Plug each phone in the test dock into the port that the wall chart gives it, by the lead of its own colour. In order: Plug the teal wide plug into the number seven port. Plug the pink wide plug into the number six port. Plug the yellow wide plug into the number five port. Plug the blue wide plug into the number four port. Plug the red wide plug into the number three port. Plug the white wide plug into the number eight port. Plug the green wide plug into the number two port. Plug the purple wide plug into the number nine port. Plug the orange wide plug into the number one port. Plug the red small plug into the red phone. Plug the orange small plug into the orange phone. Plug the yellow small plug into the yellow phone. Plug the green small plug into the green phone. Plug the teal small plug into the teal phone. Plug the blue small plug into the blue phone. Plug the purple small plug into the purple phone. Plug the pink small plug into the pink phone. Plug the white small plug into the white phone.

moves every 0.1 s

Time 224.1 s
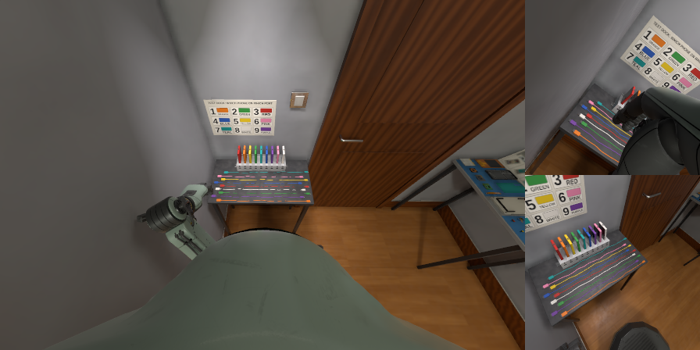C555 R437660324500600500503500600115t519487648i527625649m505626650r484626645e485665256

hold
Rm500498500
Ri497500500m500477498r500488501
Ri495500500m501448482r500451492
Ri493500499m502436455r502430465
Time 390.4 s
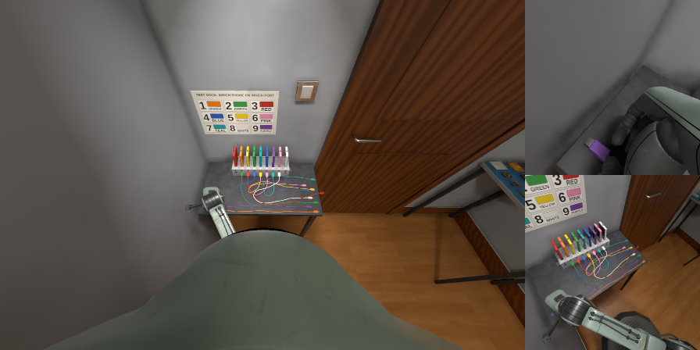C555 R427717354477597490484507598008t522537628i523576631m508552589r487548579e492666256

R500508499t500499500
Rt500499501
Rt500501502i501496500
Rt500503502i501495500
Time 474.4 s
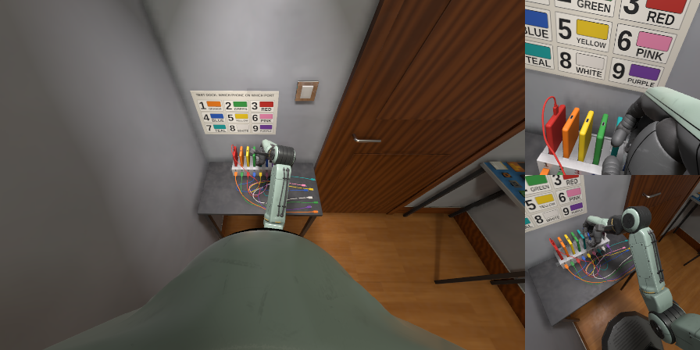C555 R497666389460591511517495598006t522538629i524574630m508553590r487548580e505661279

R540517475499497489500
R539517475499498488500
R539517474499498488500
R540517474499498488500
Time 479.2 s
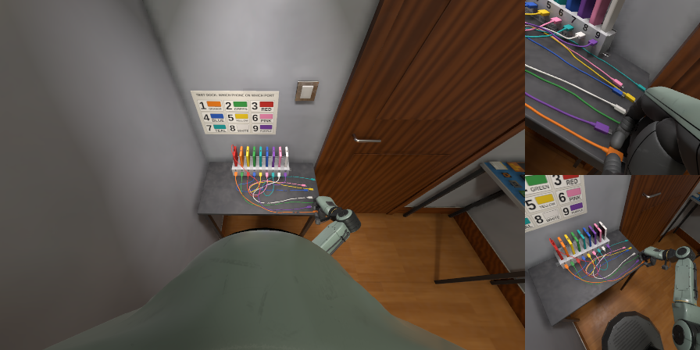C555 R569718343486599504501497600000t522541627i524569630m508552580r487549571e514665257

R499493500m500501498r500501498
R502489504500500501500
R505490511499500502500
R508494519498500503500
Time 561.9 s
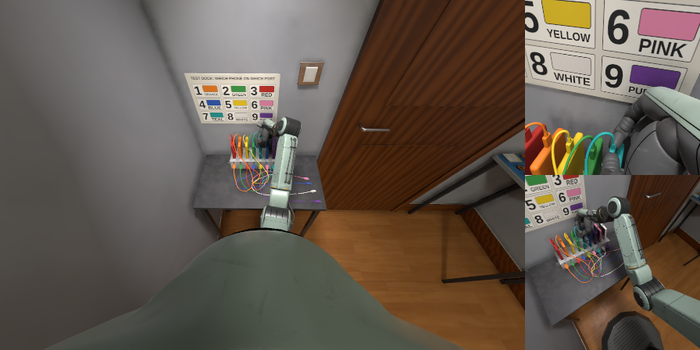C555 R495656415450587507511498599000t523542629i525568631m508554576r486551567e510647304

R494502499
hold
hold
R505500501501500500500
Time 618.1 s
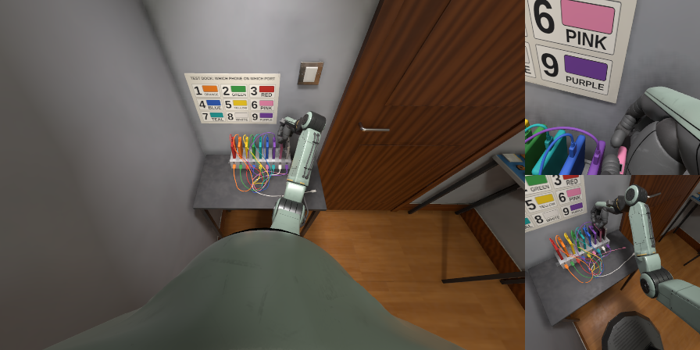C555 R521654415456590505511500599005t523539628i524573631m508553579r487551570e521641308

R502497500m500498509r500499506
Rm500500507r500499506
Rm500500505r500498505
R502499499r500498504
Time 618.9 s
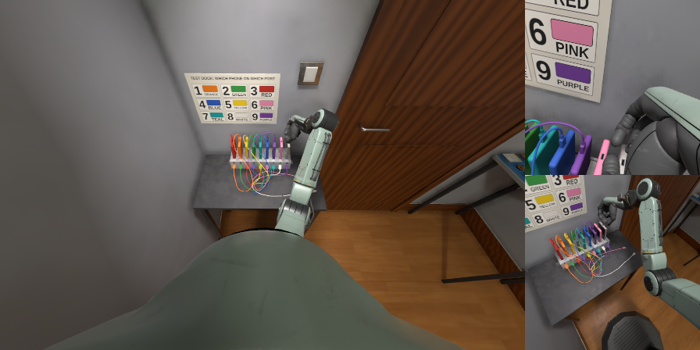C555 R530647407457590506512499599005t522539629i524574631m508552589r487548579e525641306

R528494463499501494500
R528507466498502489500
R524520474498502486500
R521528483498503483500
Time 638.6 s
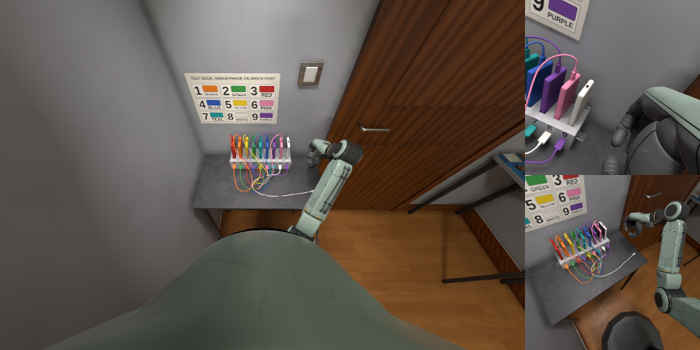C555 R555660380483598509509493599005t523539629i524574631m508552589r487549580e527654285

R513526476499498482500
R513527475499497481500
R512528476499497481500
R512529477499498482500
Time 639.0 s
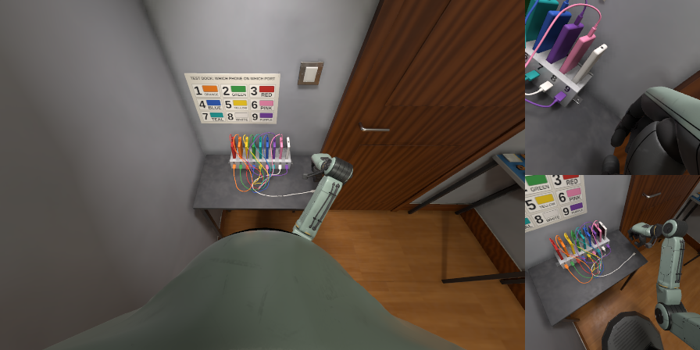C555 R562672369510599508503492600005t523539629i524574631m508552589r487549580e519661273

R510531481499499486500
R507533487499499490500
R503533493
R500530498500500498500
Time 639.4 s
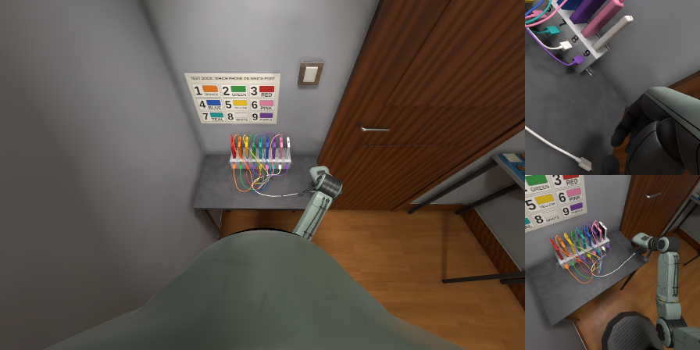C555 R566686363525597506500493600005t523539629i524574631m508552589r487549580e512664263

R500518500
hold
R500500500
hold
hold
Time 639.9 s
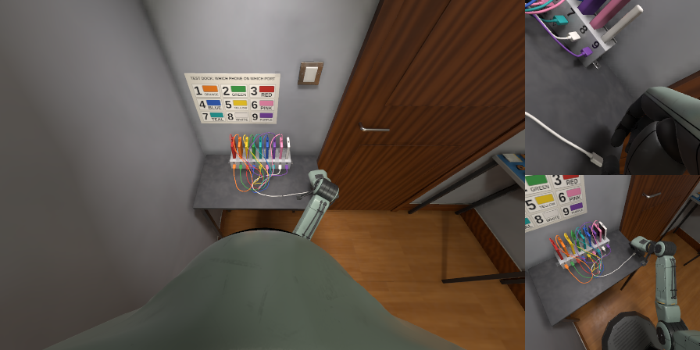C555 R566691363526596507501493600005t523539629i524574631m508552589r487549580e510665261

R501503501498497502500
R501507501497493504500
R501510501496491506500
R502512501496491507500
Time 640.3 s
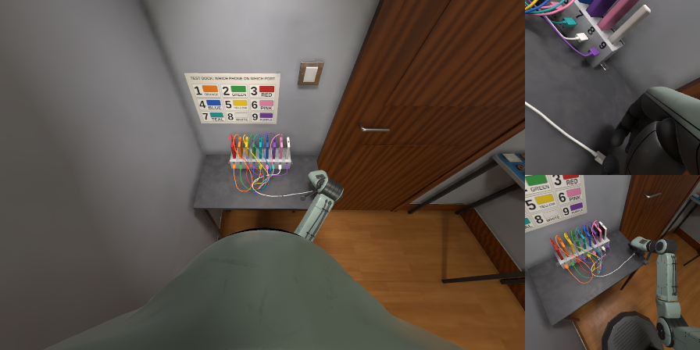C555 R566694363520598505492497600005t523539629i524574631m508552589r487549580e513664264

R501511501497493506500
R501511500497495504500
R500511500
R500511500
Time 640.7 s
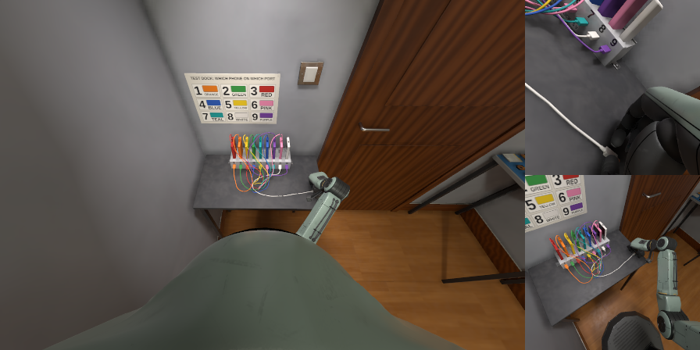C555 R566699363514599502484500599005t523539629i524574631m508552589r487549580e517663267

hold
R500503499
Rt500501500i500499501
Rt499504500i500496501
hold
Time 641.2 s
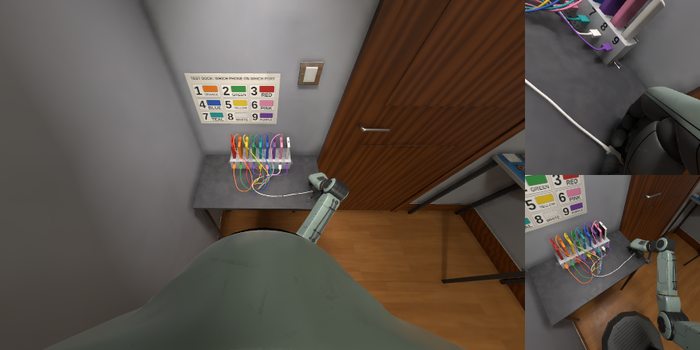C555 R567700363514599503484500599003t523540629i524572630m508552589r487549580e517663267

Rt499504500i500496501
Rt500499499i500500501
Rt501501498i500498499m500500498r500500498
Rt501502498m500500496r500500496
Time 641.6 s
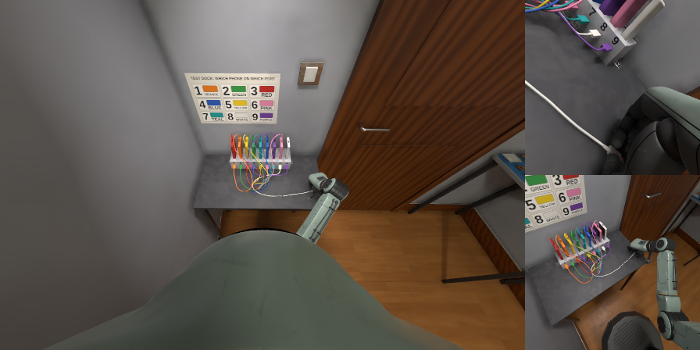C555 R567700363514599503484500599001t522541628i524570630m508552589r487549579e517663267

Rt501504499i501497499
Ri500498500m500500496r500500496
Rm500500496r500500497
Rt500502499m500500496r500500497
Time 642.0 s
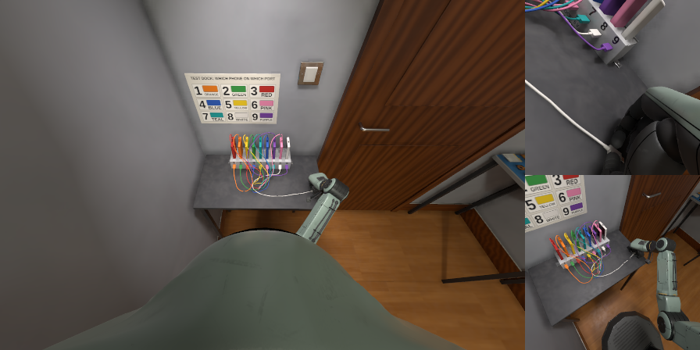C555 R567700363514599503484500599000t522543628i524570629m508552583r487549574e517663267

Rm500500496r500501497
Ri500497500m500500497r500501497
R500501499
R500496499m500501498r500501498
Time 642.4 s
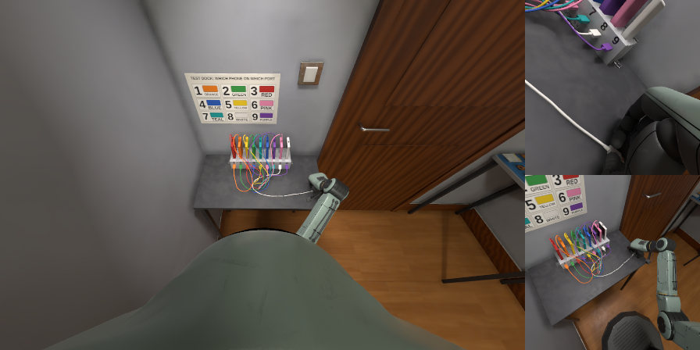C555 R567700363514599503484500599000t522542628i524570630m508552579r487550571e517663267

R501491499
R506489500501502502500t501503499
R512492500503504505500
R521497499505506507500t500501500m500500501r500500501
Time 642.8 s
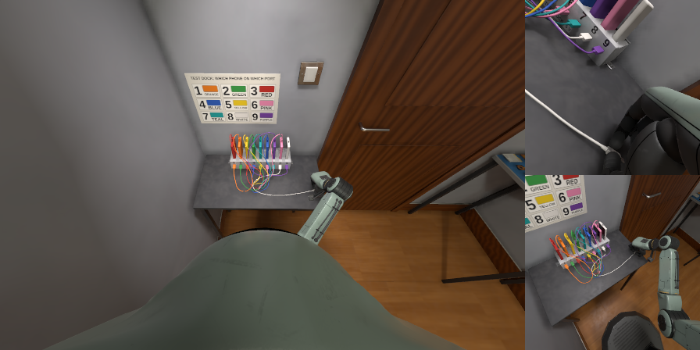C555 R569696363510599504487497599000t523543628i524569631m508553578r487551569e519662268

R527501499507508509500m500500503r500500502
R530502498508509510500r500499503
R529503498507509510500m500500503
R522504499506507507500
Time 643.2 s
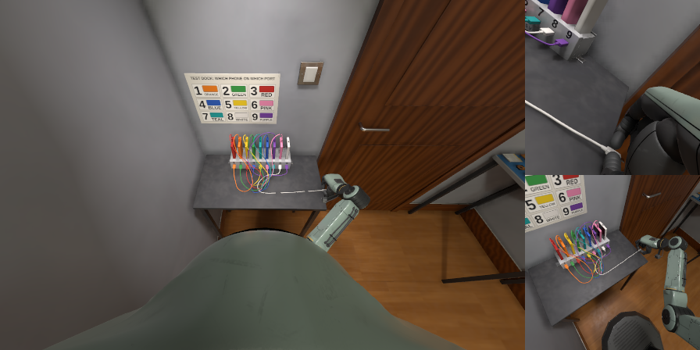C555 R581697363497599514501486599000t523543628i524569631m508553581r487550572e525661268

R514507499504504504500
R507510500502502502500
R502511500t500501500
R500507500i500499500
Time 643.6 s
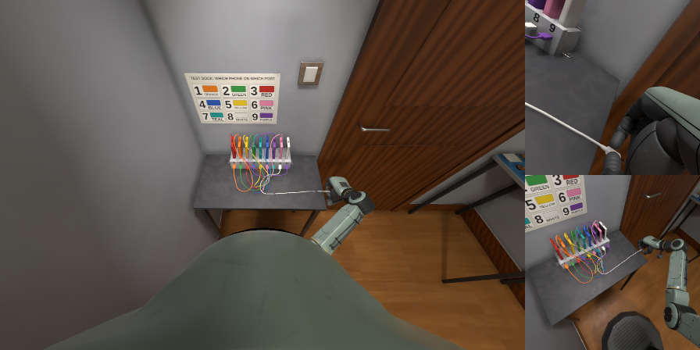C555 R585701363493598518506482598000t523543628i524569631m508553582r487550572e526660267

Rt500499500i500501500
hold
Rt500499500i500501500
Rt500498500i500502500
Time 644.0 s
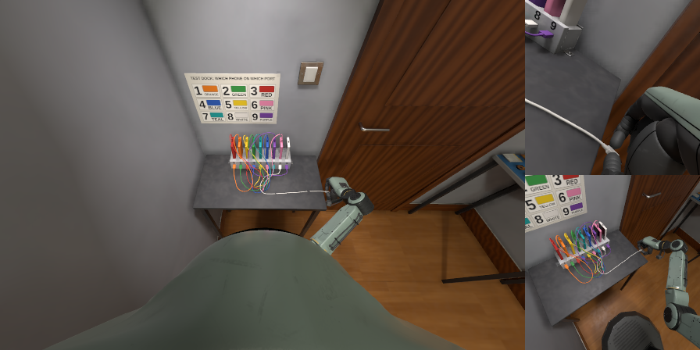C555 R585701363493598518506482598000t523542628i524570631m508553582r487550572e526660267

Rt500496500i499504500m500500502r500499502
Rm500499504r500499505
Rm500498505r500499505
Rt500499501i500501500m500499504r500500504
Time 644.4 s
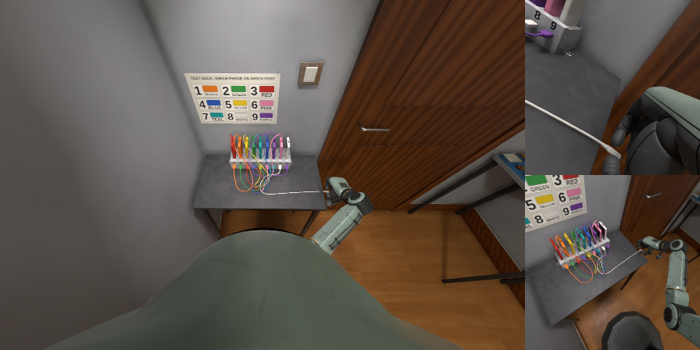C555 R585701363493598518506482598005t523539628i524574631m508552586r487548577e526660267

Rm500500503r500500503
Rm500501502
Rm500501502
hold
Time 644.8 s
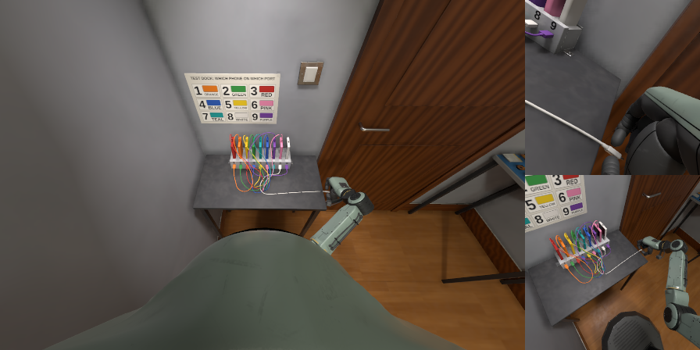C555 R585701363493598518506482598006t523538629i524575631m508552589r487548580e526660267

hold
hold
R500499500
R500493500
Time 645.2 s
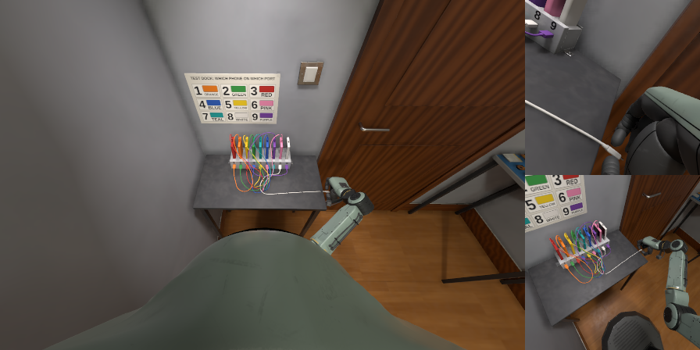C555 R585701363493598518506482598006t523538629i524575631m508552589r487548580e526660267

R501487500499500500500
R504486501497499502500
R508488503495498503500
R511490504493498504500
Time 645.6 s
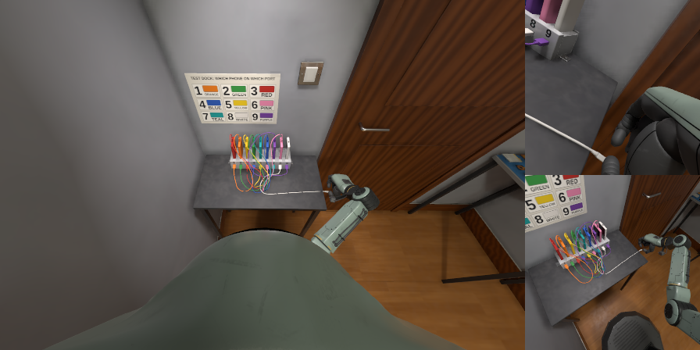C555 R586696363491599514505486599006t523538629i524575631m508552589r487548580e530658271

R512492504493498505500
R508495502
hold
hold
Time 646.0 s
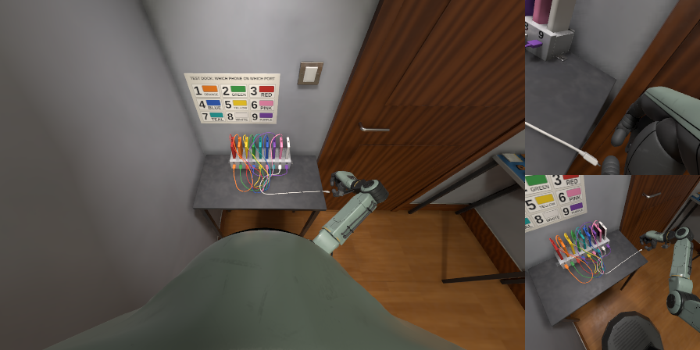C555 R589694364486599508504493600006t523538629i524575631m508552589r487548580e536655275

hold
hold
R499501502493499501500t500499500i500501500
R497501504487498502500
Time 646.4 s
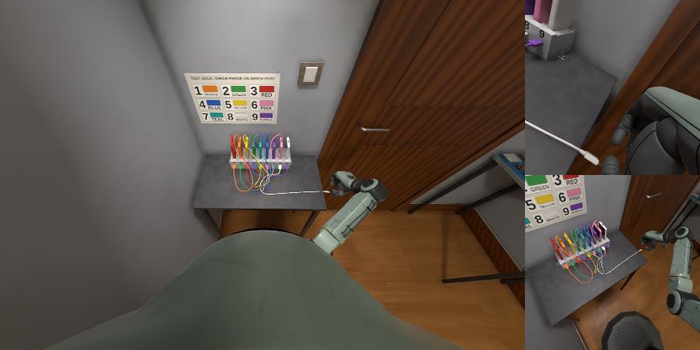C555 R589694364486599504503497600006t523538629i524575631m508552589r487548580e537654277

R496500505484497502500
R496501504483497502500
R497500504483497502500
R497500504483497502500
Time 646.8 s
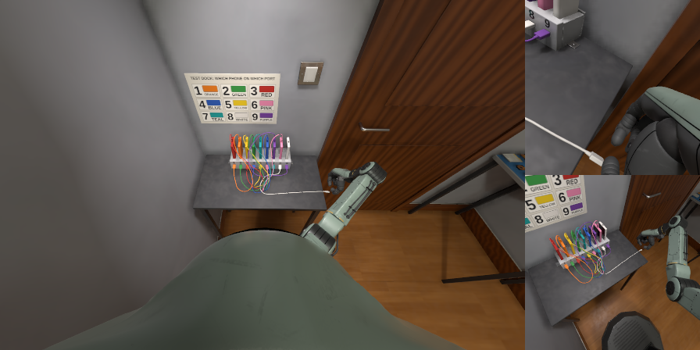C555 R587694364482596478498522598008t522537629i524576631m508553589r487548580e543646288

R497499504484498502500
R496500504484498502500
R496500505483497502500
R496500505484497501500
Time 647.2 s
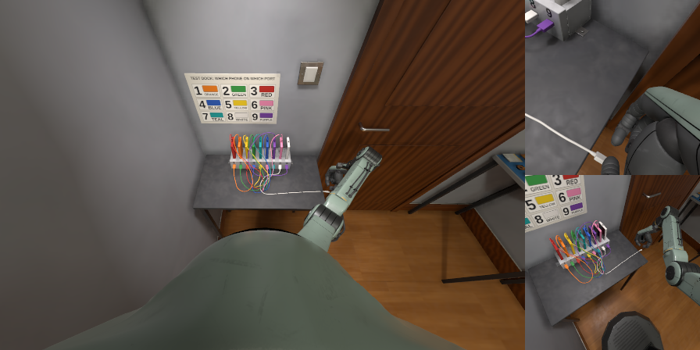C555 R586694365480586454493546589008t522537629i524576631m508553589r487548580e548635300

R497500504486497501500
R498500503488498501500
R498500503490498501500
R498502501493499501500
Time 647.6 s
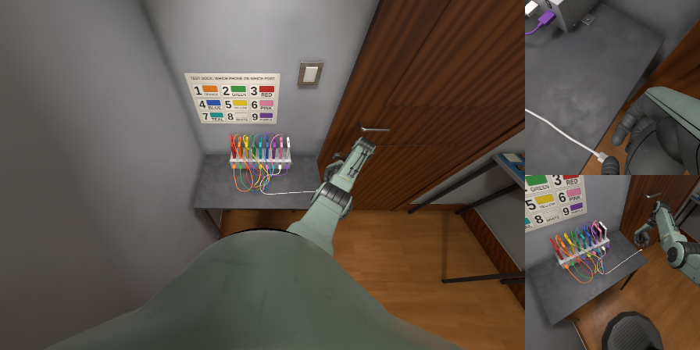C555 R585694366480575437489562577008t522537629i524576631m508553589r487548580e552621311

R498503500495499500500
R499504500495499500500
R499505499496499500500
R499508497e505481509
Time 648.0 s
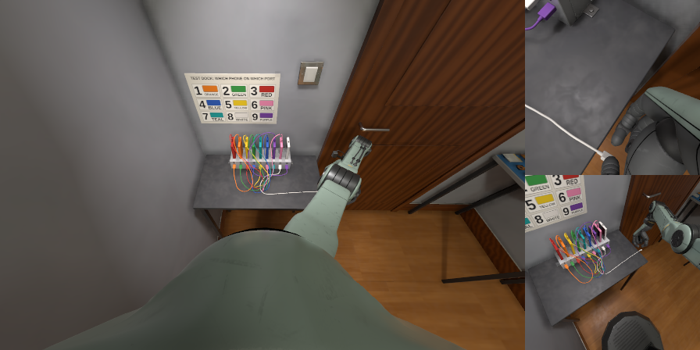C555 R584695365480569431487568572008t522537629i524576631m508553589r487548580e555608318

R499512495500500500500
R500512494e499509496
R500510494
R499508494
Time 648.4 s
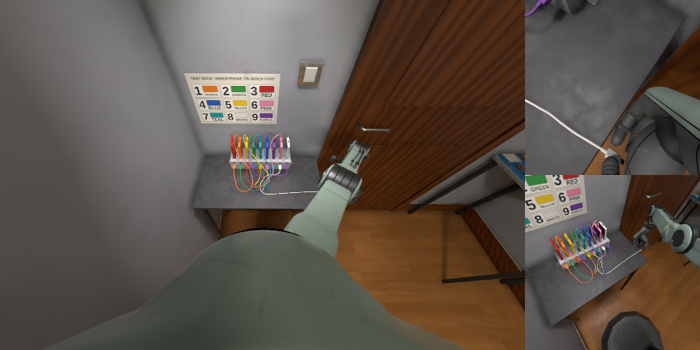C555 R583700362480569431487568572008t522537629i524576631m508553589r487548580e555611317

R499506494
R499503496
hold
hold
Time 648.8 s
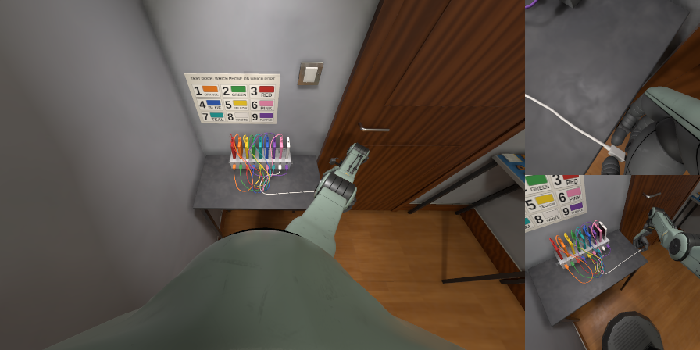C555 R583702361480569431487568572008t522537629i524576631m508553589r487548580e553616314

Rt500503500i500497500
Rt500505500i501495500
R500500500i501495500
Rt500503500i501495500
Rt500497500i500497500
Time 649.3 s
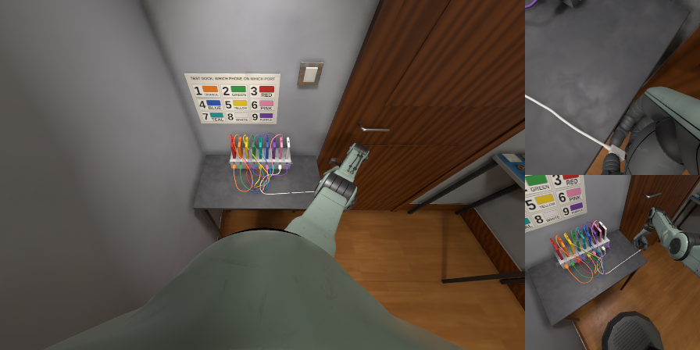C555 R583702361480569431487568572001t522542629i525571631m508553589r487548580e553616314

Rt500500499i500498499m500500499r500500499
Rt500502498i500497498m500500496r500500496
Rt500504498i500498498
Rt500505498i500497498m500500496r500500496
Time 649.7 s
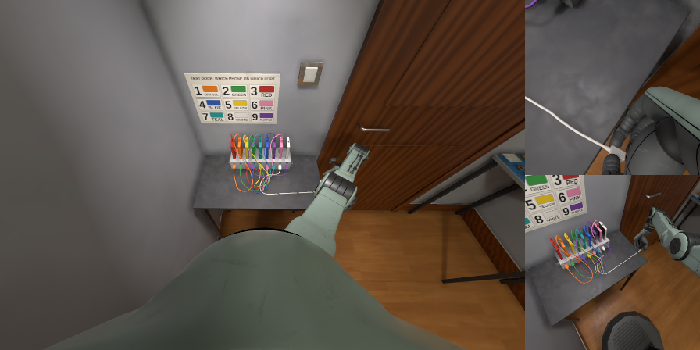C555 R583702361480569431487568572001t522541628i524569630m508553586r487548576e553616314

Rm500500496r500500497
Rm500500496r500500497
Rt501503499m500500496r500500497
Rm500500496r500501497
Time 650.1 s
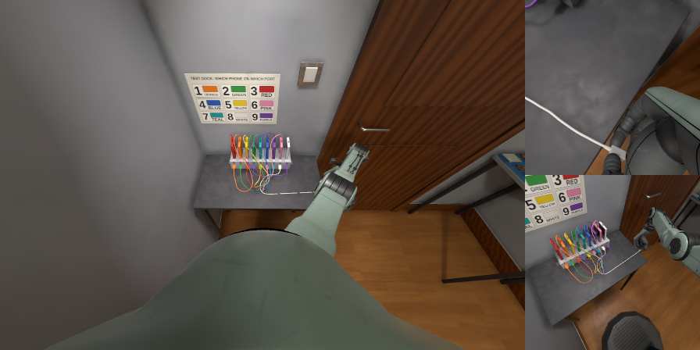C555 R583702361480569431487568572000t522542628i524569630m508553581r487549573e553616314

hold
hold
R500494500m500501499r500501498
R500488500502500499500
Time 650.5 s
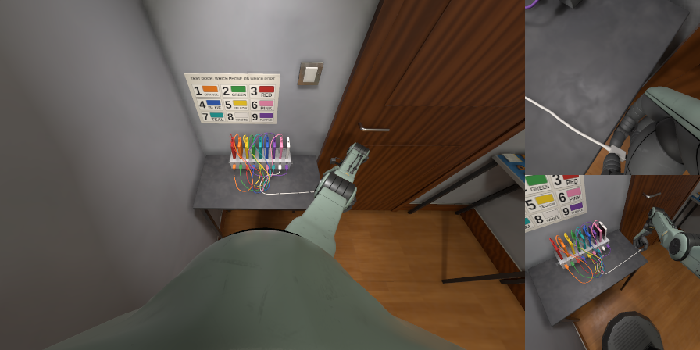C555 R583701361480569431487568572000t523542628i524569630m508553579r487550570e553617314

R499490500504500497500
R498495499506500496500
R498497499507499496500
R499499499508499495500
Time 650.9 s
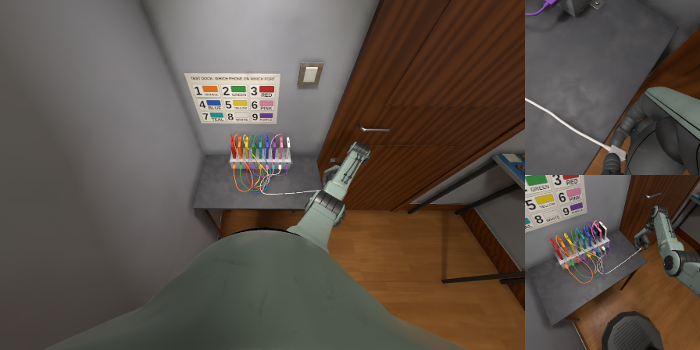C555 R583698361485577438491562578001t523542628i524569630m508554578r487550569e547631306

R498499499510500494500
R498498499512500493500
R498498498514499492500
R498498498515499492500
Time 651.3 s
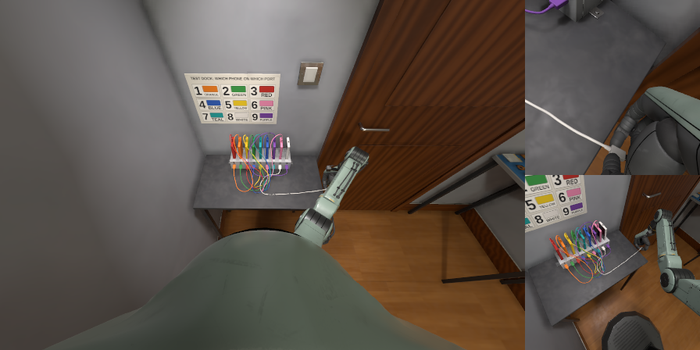C555 R583698362494588453497547588001t523542628i524569630m508554578r487550569e539643295

R498498499515499492500
R498498499515499491500
R498499499515499491500
R498499499515499491500
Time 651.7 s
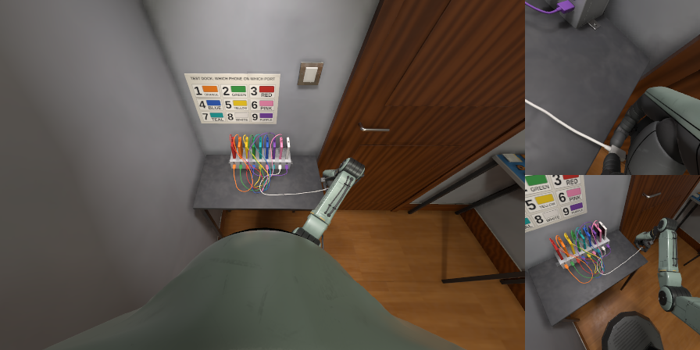C555 R583697362508596475500526597001t523542628i524569630m508554578r487550569e530654283

R498499499515500491500
R498499499515500491500
R498499499514499491500
R498501499512499493500
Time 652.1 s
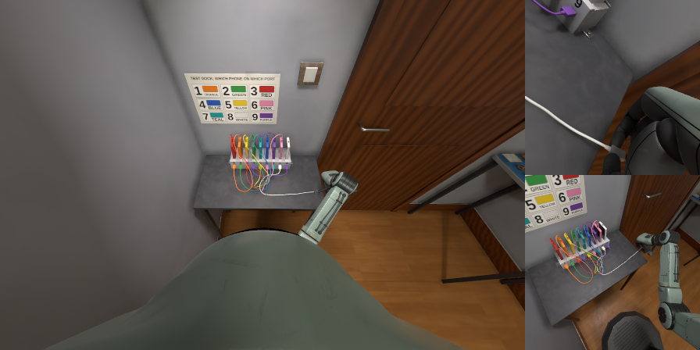C555 R582696363522598496501503600001t523542628i524569630m508554578r487550569e521661271

R499506499508500496500
R500510500505500497500
R501511500
R501511500
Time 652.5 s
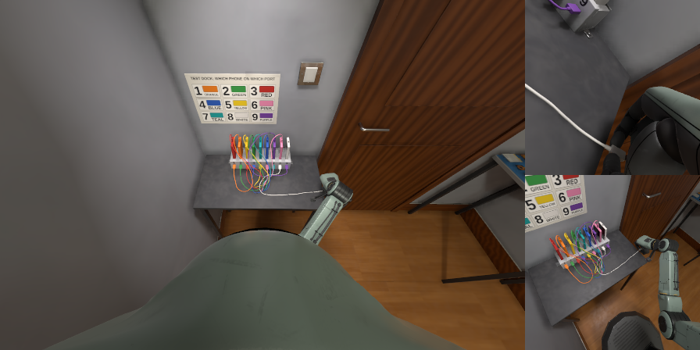C555 R582699363526596505501495600001t523542628i524569630m508554578r487550569e517663266

R501510500
R502508500
R501509499
R501509499
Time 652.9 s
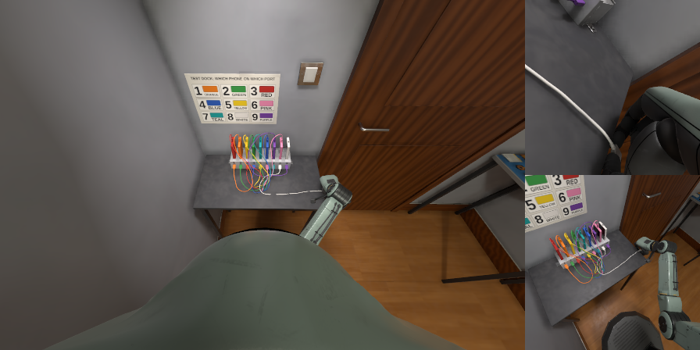C555 R583703363526596505501495600001t522542628i524569630m508554578r487550569e517663266

hold
hold
R499504500
R500507500
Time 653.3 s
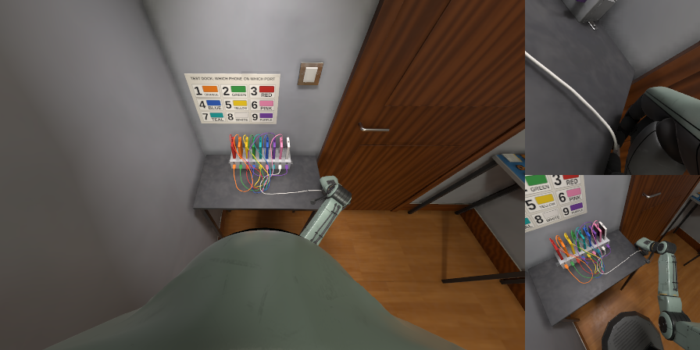C555 R584705363526596505501495600001t522542628i524569630m508554578r487550569e517663266

hold
hold
hold
Rt500507497i501493497m500500501r500500501
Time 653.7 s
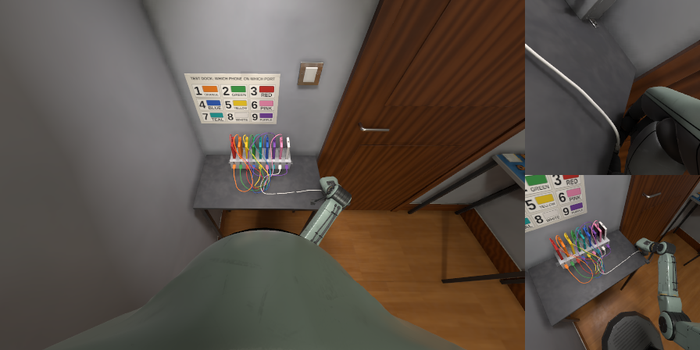C555 R584706363526596505502495600001t522542628i524569630m508554578r487550569e517663266

Rt501513494i502487494
R500496501t502517491i503484491m500500499r500501500
R500489500r500501499
R499481500500499500500t503518491i503483490m500500498r500501498
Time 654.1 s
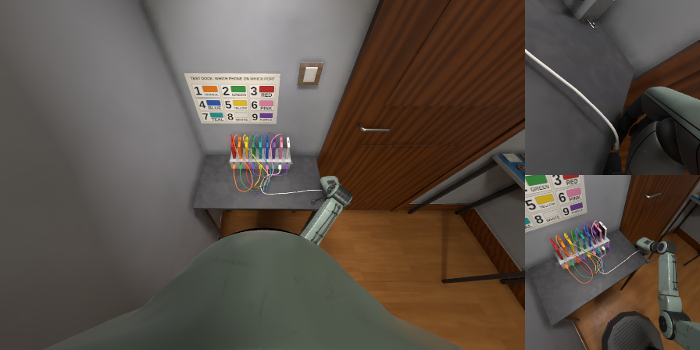C555 R584704363526596505502495600000t522543628i527568631m508554578r487551569e518663266

R496475500500499502500
R492464501500500505500m500500499
R490455501499501508500t505515493i501484491
R489450502499501511500t505516492i501483489
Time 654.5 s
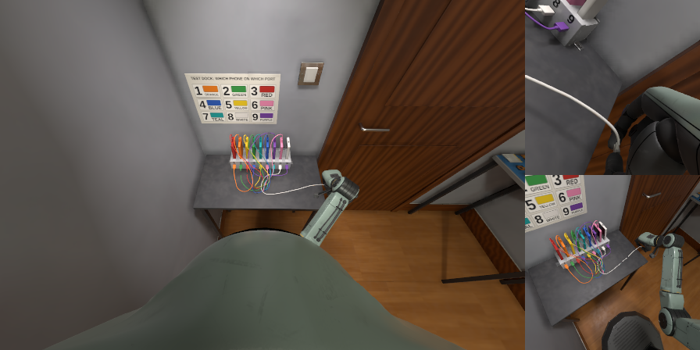C555 R581689363519598505502495600000t520543628i525569631m508554576r487551568e521661269

R487450504500501512500
R482452509500501513500t505517491
R477455515499501514500
R474461522499501514500
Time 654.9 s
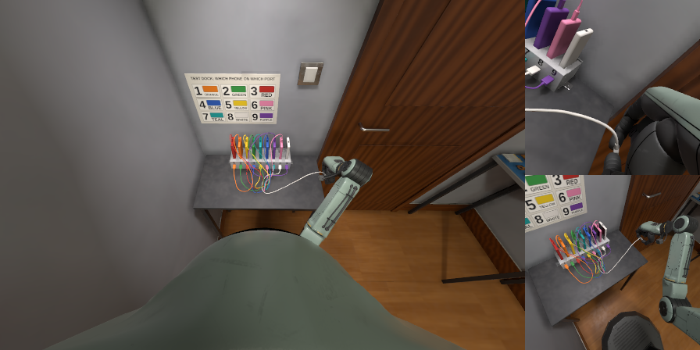C555 R572668367501600505505495600000t522543628i525569631m508554576r487551568e527657278

R472466526499501515500
R469470529500501515500
R469474531500501514500
R468475531500501514500
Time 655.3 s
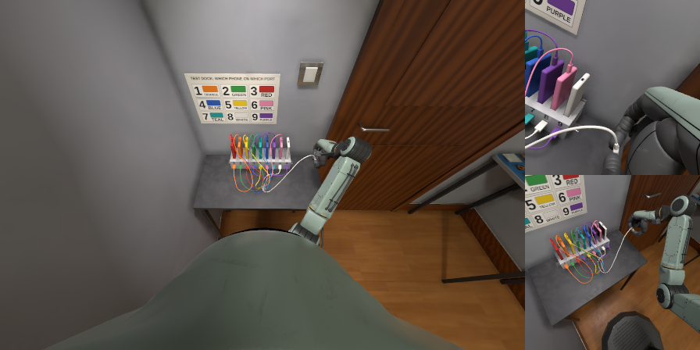C555 R558655380480598504507497600000t522543628i525569631m508554576r487551568e531650290

R468476531500502514500
R468479533500502514500
R469483534501501513500
R472491533501501510500
